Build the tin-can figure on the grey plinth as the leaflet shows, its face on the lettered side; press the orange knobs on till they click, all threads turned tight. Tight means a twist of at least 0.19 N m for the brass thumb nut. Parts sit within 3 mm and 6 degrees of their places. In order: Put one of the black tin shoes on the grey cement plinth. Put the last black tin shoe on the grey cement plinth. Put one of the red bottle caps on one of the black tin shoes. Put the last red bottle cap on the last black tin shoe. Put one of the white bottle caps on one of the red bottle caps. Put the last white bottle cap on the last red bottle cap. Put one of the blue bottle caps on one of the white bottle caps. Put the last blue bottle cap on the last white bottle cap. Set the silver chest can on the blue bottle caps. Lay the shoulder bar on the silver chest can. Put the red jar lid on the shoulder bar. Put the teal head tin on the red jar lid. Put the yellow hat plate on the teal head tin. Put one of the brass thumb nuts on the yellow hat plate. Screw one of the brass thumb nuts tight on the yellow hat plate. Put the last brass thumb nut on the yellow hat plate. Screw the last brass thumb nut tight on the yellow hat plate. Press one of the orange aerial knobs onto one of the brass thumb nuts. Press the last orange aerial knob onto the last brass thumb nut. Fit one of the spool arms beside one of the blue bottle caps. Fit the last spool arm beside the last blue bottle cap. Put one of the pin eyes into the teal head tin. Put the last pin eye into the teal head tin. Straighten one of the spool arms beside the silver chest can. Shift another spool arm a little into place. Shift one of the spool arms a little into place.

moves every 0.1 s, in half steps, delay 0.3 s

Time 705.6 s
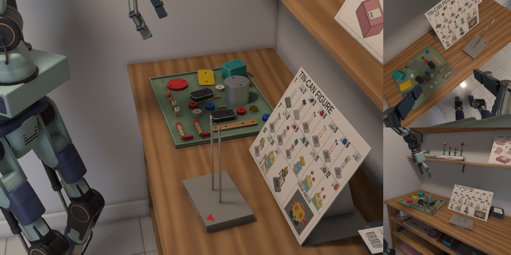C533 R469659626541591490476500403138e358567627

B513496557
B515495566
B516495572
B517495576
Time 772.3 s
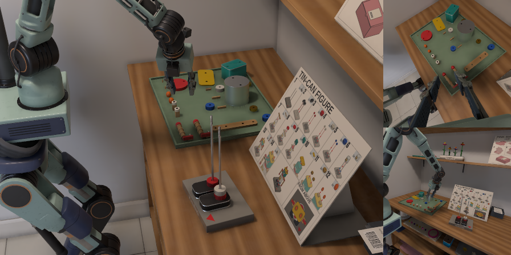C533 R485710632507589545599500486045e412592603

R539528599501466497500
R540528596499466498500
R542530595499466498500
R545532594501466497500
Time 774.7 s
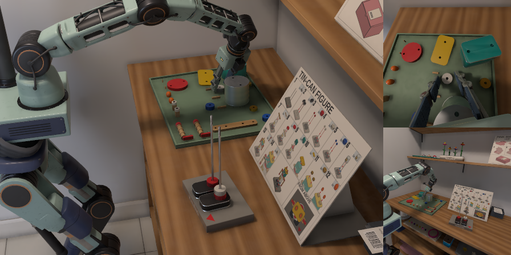C533 R517744698475589538583499556045e466645632

R500500500500500500460
R500500500500500500460
R500500500500500500460
R500500500500500500468
hold
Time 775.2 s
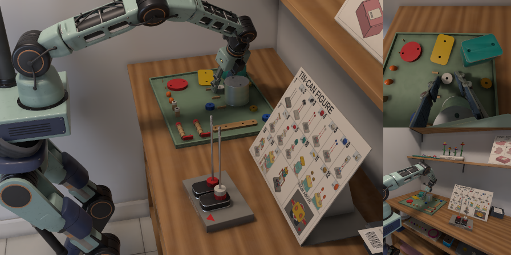C533 R517745698475589538583499556042e466645632

hold
hold
hold
R497480499
R495460496501500502500
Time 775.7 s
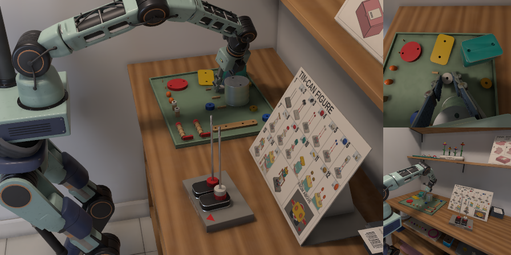C533 R517745698475589538583499556029e466645632

R486436482501498506500
R476422465502500513500
R470420441503508514500
R468426424504516516500
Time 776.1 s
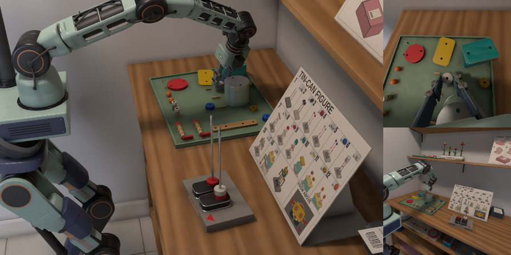C533 R516739698475589538583499556029e465643631

R469434417505524515500
R472440409505528515500
R473446406505530513500
R477450406505532513500
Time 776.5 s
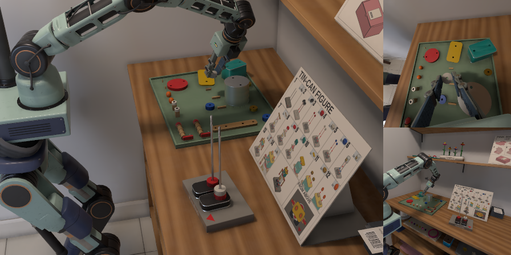C533 R510725687470586541586505551029e460631621

R477450402505534511500
R479452401505536509500
R481454400504538507500
R481456402503536505500
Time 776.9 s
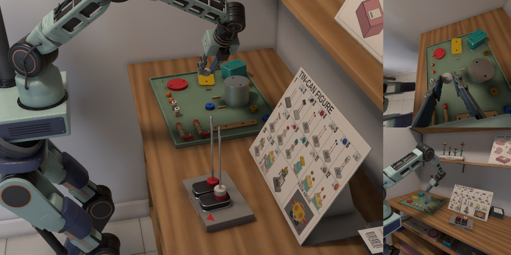C533 R504713667473582551595512530029e449617606

R488458401502536504500
R489460403502538504500
R492462401501540502500
R494464404498538501500
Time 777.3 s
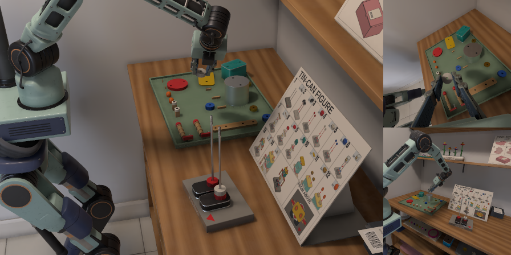C533 R499702643488579560599515500029e433606595

R498466407497538499500
R499468411496538500500
R503468413495538498500
R506470414495538498500
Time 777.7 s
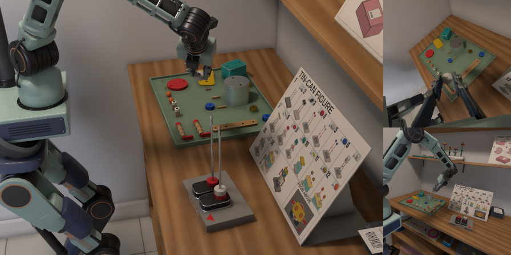C533 R498693622505579562594516471029e419599593

R508472415493538499500
R512472418491538500500
R515474419491536500500
R516476420491536500500
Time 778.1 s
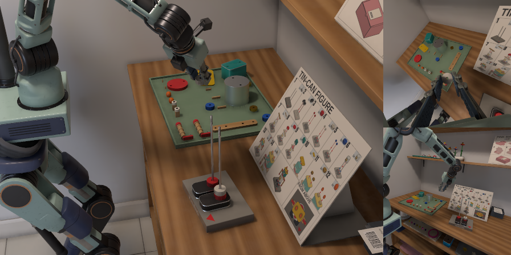C533 R498687603524580555582513445029e410594594

R518480421491538500500
R518482421489538501500
R516486422490534503500
R513490419490532503500
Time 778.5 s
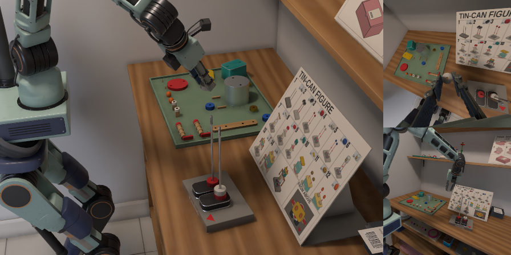C533 R501681585537583541564510423029e405592597

R506494414488528504500
R498498416488524504500
R493500429490516503500
R493502452493508504500
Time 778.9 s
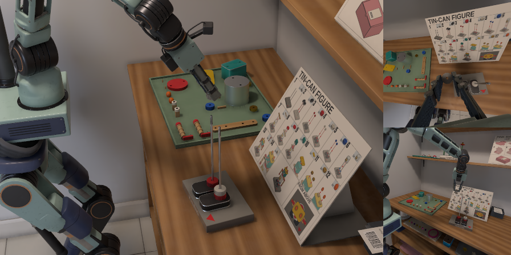C533 R505678568544586525542505409029e405591597

R495502478495504503500
hold
hold
hold
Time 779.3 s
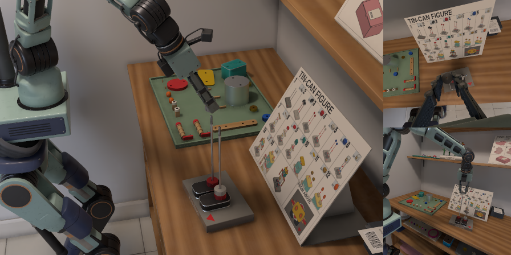C533 R503678554543589515533500406029e406593595

R500504500
R500508500
R500510500
R500510500501500497500
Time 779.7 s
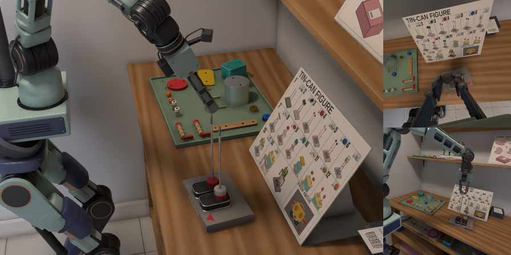C533 R503678554543589514532499405029e406592595

R500510500
R500508500
R500508500
R500510500
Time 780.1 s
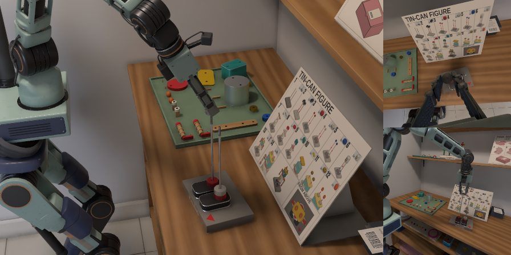C533 R503680554544589514532499405029e406593595

R500510500
R500508500
R500508500
R500508500
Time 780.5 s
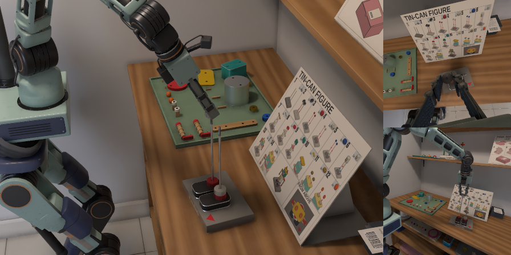C533 R503682554544588514532499405029e406593594

R500506500
hold
hold
R498514501
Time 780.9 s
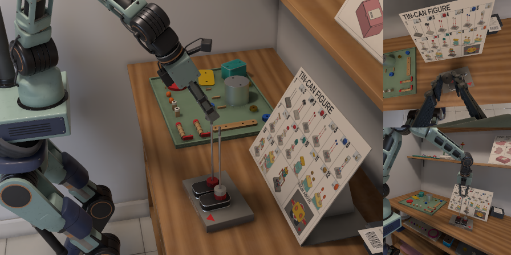C533 R503684554544588514532499405029e407593594

R498532501
R500556500
R500570500
R500580500
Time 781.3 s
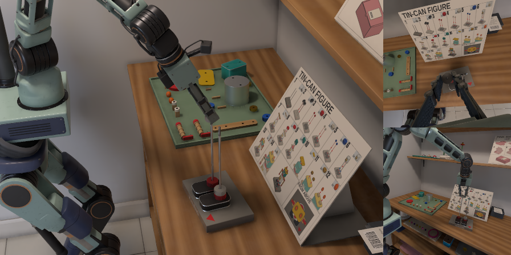C533 R503686554544588514532499405029e407593594

R500582500
R500580500
R500580500
R500582500
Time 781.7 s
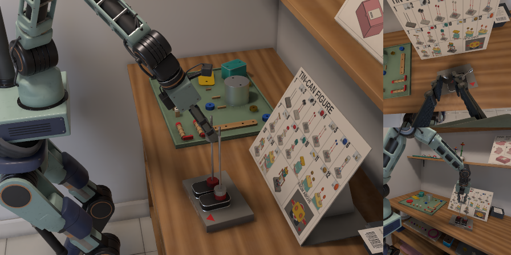C533 R503701554544588515533499405029e410596589

R500578500
R498574501
R500562500
R500548500
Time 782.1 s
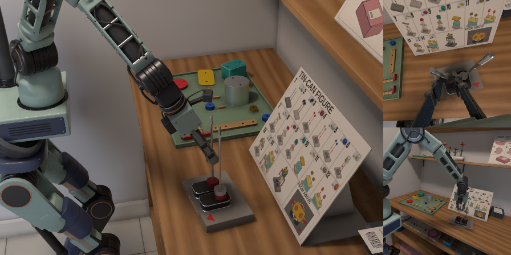C533 R503719554544589514532499405029e415601582

R500532500500500500512
R498514501
hold
R501500502
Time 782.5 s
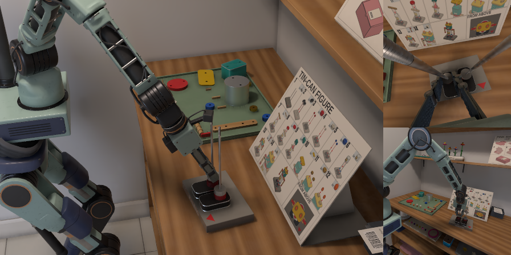C533 R503732554544589514532499405029e419608575

hold
hold
hold
hold
